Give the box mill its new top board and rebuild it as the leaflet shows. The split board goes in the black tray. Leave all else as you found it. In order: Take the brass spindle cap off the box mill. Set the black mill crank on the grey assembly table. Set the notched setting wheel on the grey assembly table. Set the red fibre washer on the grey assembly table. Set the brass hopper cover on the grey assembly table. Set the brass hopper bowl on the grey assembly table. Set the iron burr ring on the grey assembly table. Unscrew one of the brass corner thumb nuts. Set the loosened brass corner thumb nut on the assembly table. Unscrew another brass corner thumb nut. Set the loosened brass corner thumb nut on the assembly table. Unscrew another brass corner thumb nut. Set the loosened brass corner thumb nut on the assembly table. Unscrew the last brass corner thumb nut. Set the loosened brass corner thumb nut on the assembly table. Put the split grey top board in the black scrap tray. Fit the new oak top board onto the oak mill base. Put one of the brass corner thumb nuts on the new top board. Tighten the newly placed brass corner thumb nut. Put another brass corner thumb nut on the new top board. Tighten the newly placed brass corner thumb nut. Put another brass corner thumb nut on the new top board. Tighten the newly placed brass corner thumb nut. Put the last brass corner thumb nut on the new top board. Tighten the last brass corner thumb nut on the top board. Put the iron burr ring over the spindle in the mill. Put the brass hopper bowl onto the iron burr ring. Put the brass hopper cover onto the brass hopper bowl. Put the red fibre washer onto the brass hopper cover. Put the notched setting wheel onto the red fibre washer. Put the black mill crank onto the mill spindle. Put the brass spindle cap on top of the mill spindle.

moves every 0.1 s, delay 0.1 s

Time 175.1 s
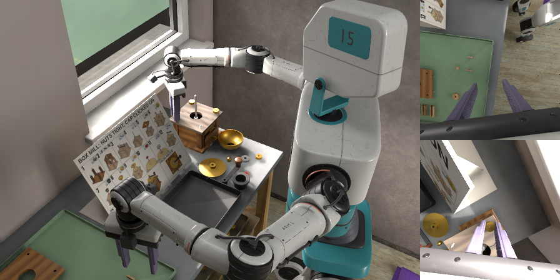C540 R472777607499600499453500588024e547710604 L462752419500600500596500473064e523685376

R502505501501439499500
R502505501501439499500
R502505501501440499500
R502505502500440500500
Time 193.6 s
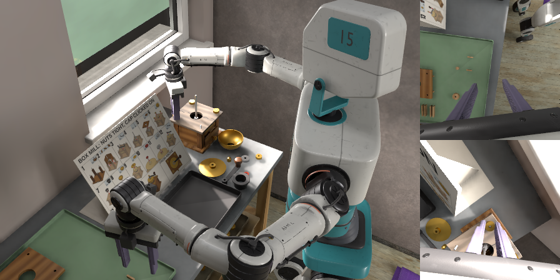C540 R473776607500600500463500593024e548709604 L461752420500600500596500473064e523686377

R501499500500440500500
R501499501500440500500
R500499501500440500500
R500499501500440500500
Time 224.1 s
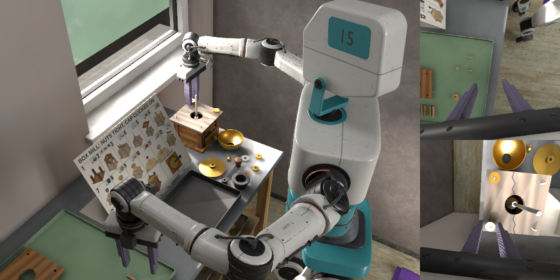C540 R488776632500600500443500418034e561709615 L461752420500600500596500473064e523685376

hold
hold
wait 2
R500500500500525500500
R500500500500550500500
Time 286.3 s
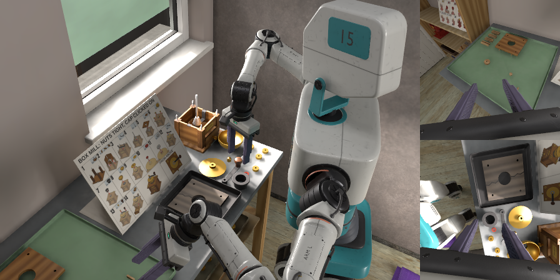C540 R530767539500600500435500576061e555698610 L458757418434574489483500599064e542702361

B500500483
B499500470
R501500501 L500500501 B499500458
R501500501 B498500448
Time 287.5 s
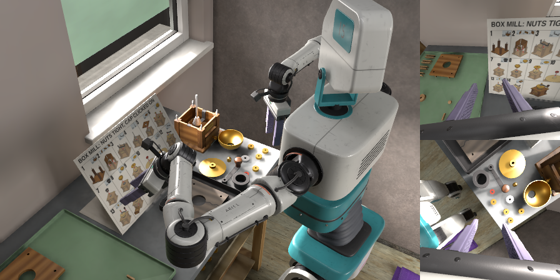C540 R562767564500600500475500597061e616698616 L444757488436574519529500596064e493701400

L500500499 B499500439
B499500448
B499500458
L500500499 B499500469
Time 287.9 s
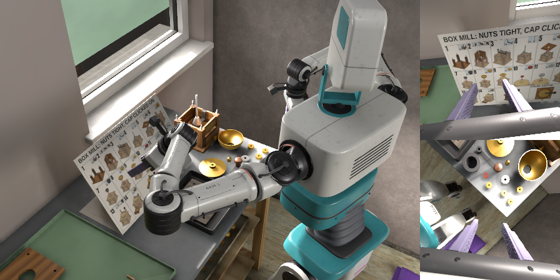C540 R578767569500600500494500600061e640698611 L447757517440574531546500589064e479701421

L500500499 B499500481
R499500500 L499500499
L499500498
hold
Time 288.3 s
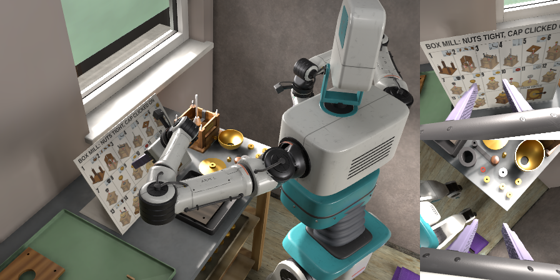C540 R583767570500600500500500600061e648698608 L449757526443574534552500586064e475701429

hold
R500500500
hold
hold
L495499485
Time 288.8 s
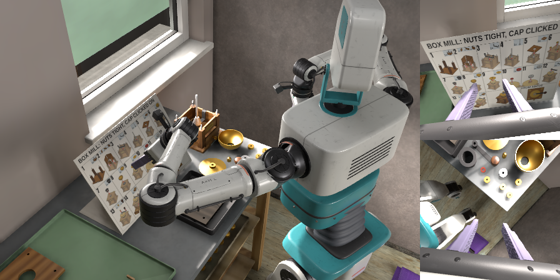C540 R583767570500600500500500600061e648698608 L449757525443574535552500586064e476702428

L489500468
L484506456
L483513453
L482517451e543533458
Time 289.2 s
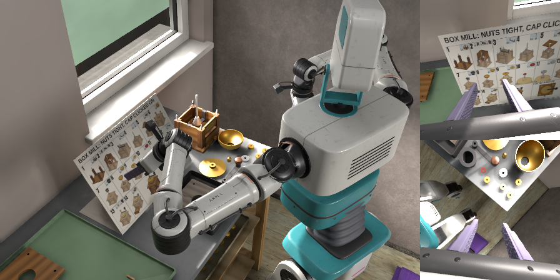C540 R583767570500600500500500600061e648698608 L444759511443574535552500586064e483710415

L482517451e545532465
L480518451
L478518452
L475519454
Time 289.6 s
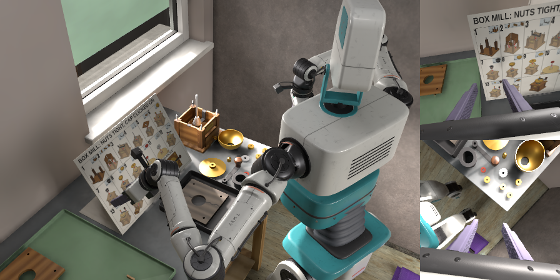C540 R583767570500600500500500600061e648698608 L436767490443574535552500586064e502723399

L471519458e522506490
L465519462e510504496
L461519466
L458519470e490497504
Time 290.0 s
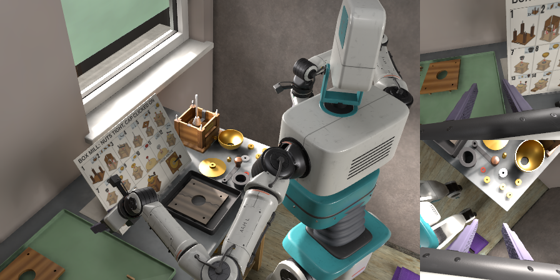C540 R583767570500600500500500600061e648698608 L422775472443574535552500586064e512726394

L456518473e484497508
L454517475e479496511
L454518477e475494514
L454518478500500500500e472495518
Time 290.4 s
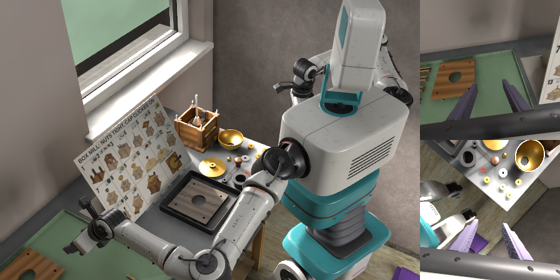C540 R583767570500600500500500600061e648698608 L402783461443574535552499586064e506724397

L455517479e471494521
L462513482e473496521
L472509487
L485504494499500501500
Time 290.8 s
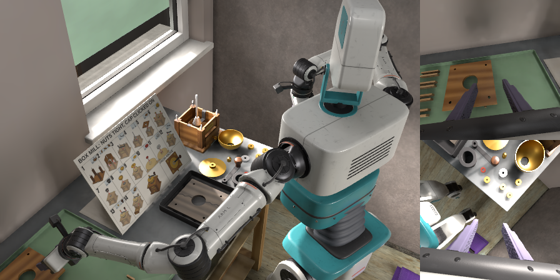C540 R583767570500600500500500600061e648698608 L385790452443574535552499585064e494722406

hold
L500500500
hold
hold
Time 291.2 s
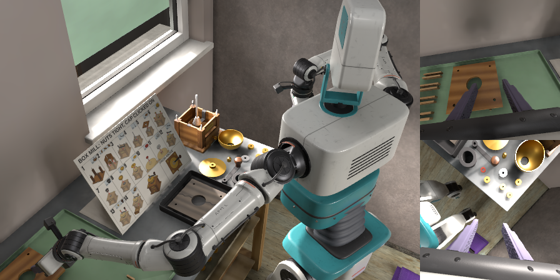C540 R583767570500600500500500600061e648698608 L382790451443574535552500585064e491721408

L497505503
L493508505e487486510
L491510506e478470517
L491512505e475469523
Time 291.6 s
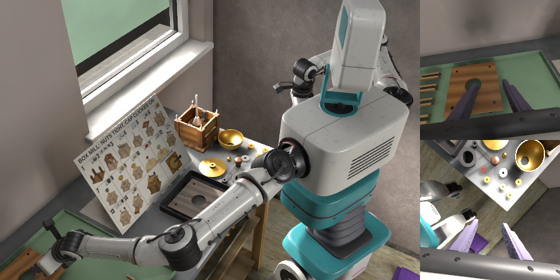C540 R583767570500600500500500600061e648698608 L380793452443574535552500585064e489719410

L490513505e478479527
L490511505e482489526
L492510505e486496522
L493508505
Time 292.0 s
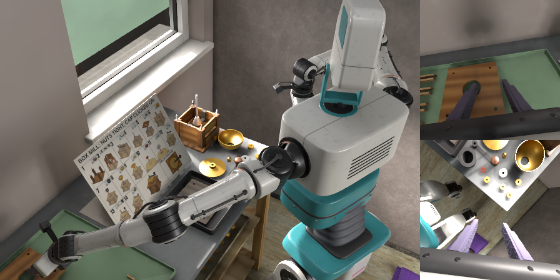C540 R583767570500600500500500600061e648698608 L377798454443574534552501585064e480709421

L493507504
L496505503
hold
hold
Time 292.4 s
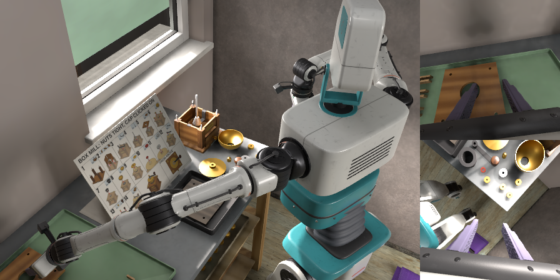C540 R583767570500600500500500600061e648698608 L374801456443574535552500585064e476709427

L500500500500500500460
L500500500500500500460
L500500501500500500460
hold
L500500500500500500490
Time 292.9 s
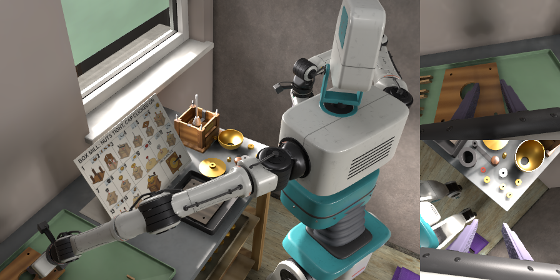C540 R583767570500600500500500600061e648698608 L374800456443574534552500586052e476709428

L500500500500500500490
L500500500500500500490
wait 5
L500488500
L500476501
L500468501501500500500
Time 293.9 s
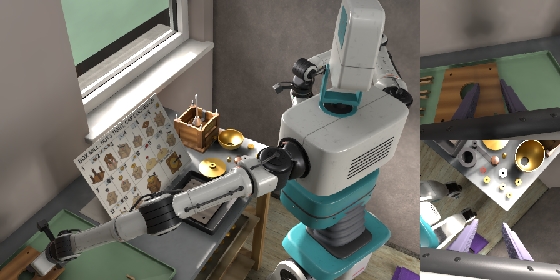C540 R583767570500600500500500600061e648698608 L374797456443574534552500586052e477709426

L501466500
Re500500499 L500463499e513504481
L499459498
L500453499499501500500
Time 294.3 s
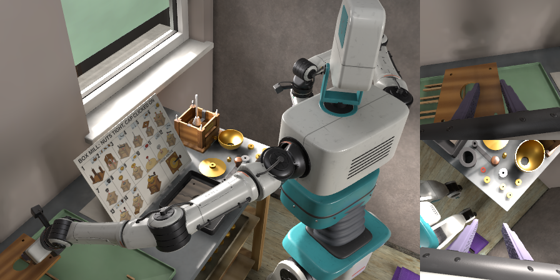C540 R583767570500600500500500600061e648698608 L374782456443574535552499586052e482710417

L500447499
L500445499
L500445501
L501445503
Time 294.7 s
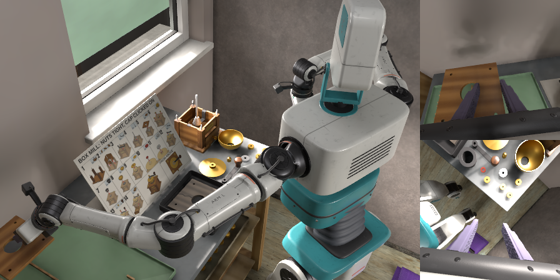C540 R583767570500600500500500600061e648698608 L375762456444575535552499585052e485710413

L506447507
L515451512
L525459518
L534472525
